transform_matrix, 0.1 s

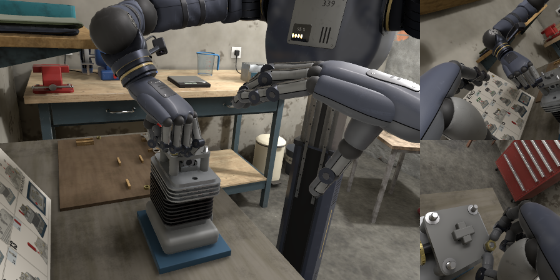R 547 -26 1055, 0 0 -100, -25 97 0, 8, tips 18 30 106, 18 64 108, 6 43 74, -10 40 66, -21 39 59. L 594 196 1166, 3 -64 -76, -4 76 -65, 96, tips 15 12 123, 21 -106 124, 4 -107 125, -13 -107 121, -28 -103 103. Base. Camera 895 335 1286, -72 -58 -36, -65 76 7
right matrix: -0.968 -0.253 -0.005 0.547 -0.253 0.968 -0.001 -0.026 0.005 0.000 -1.000 1.055; gripper: 0.008; thumb: 0.018 0.030 0.106; index: 0.018 0.064 0.108; middle: 0.006 0.043 0.074; ring: -0.010 0.040 0.066; little: -0.021 0.039 0.059
left matrix: -0.999 -0.035 0.032 0.594 -0.048 0.763 -0.645 0.196 -0.002 -0.645 -0.764 1.166; gripper: 0.096; thumb: 0.015 0.012 0.123; index: 0.021 -0.106 0.124; middle: 0.004 -0.107 0.125; ring: -0.013 -0.107 0.121; little: -0.028 -0.103 0.103
base: 0.000 0.000 0.000

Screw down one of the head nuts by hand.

right matrix: -0.742 -0.671 -0.004 0.546 -0.671 0.742 -0.002 -0.024 0.005 0.001 -1.000 1.055; thumb: 0.018 0.031 0.106; index: 0.018 0.063 0.108; middle: 0.006 0.043 0.073
left matrix: -0.999 -0.035 0.032 0.594 -0.048 0.763 -0.645 0.196 -0.001 -0.646 -0.763 1.166; thumb: 0.016 0.012 0.123; middle: 0.004 -0.106 0.125; little: -0.028 -0.105 0.103
